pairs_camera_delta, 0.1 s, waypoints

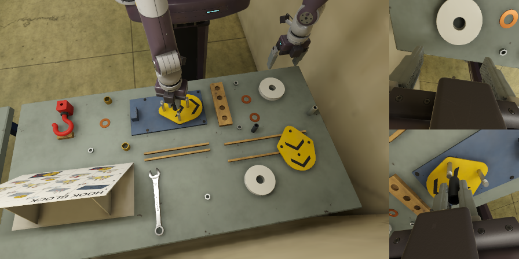R -72 -92 763, 0 39 92, -99 -15 7, 18. L 345 -262 838, 1 40 92, -99 14 -5, 94. Base. Camera 816, 0 -40 -92

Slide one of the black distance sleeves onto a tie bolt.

R: position x=+6 y=+1 z=+4 rotation rx=-0.1 ry=+0.2 rz=-0.2 grip=-18 | L: position x=-1 y=+0 z=+0 rotation rx=-0.1 ry=+0.3 rz=+0.1
